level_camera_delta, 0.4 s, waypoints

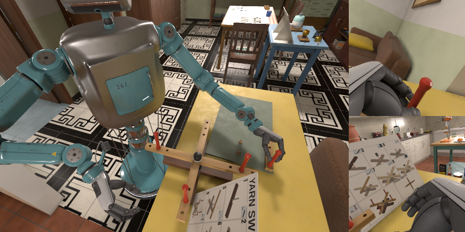R -141 538 193, 76 64 7, 8 0 -100, 39, tips 15 20 124, 21 74 125, 4 74 125. L 377 605 371, -17 39 -90, -98 -1 18, 11, tips 15 -33 125, 21 -59 126, 4 -59 126. Base. Camera 678, -3 69 72, 100 4 0

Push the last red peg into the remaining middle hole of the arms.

R501499500500500500499t500500500i500500500m500500500 L500488500499500500489t502483494i500509496m500505497 B500500500
